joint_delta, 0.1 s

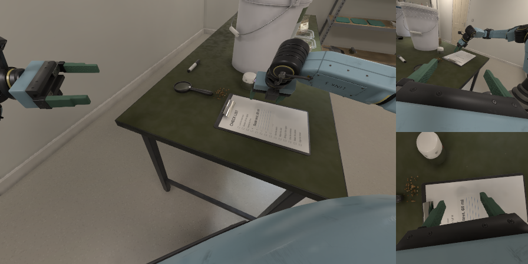R joints 52 72 -54 117 -128 88 76, 453 -428 67, 40 -29 -87, -59 -81 0, 82. L joints 51 24 -23 76 -61 87 -68, 506 95 212, -16 -98 -10, -98 17 -10, 110. Torso joints 149. Camera 94 -28 418, 62 -24 -75, -36 -93 0

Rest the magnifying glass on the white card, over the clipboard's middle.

R534483513484535500397497 L500500500499500500500500
